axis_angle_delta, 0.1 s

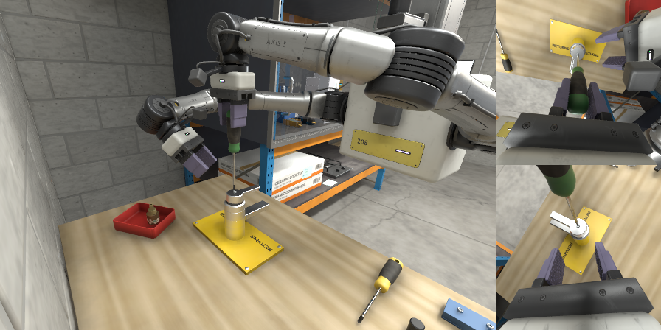R 587 -184 209, -50 50 -71, 71 71 0, 52. L 537 -127 329, -1 -1 -100, 18 -98 1, 28. Base. Camera 804 343 426, -52 -78 -36, -84 55 2

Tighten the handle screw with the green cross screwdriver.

right position: 0.0 0.0 0.0
left position: 0.0 0.2 0.1; rotation: -0.02 0.01 1.00 29.0; gripper: 0.0
base: 0.0 0.0 0.0
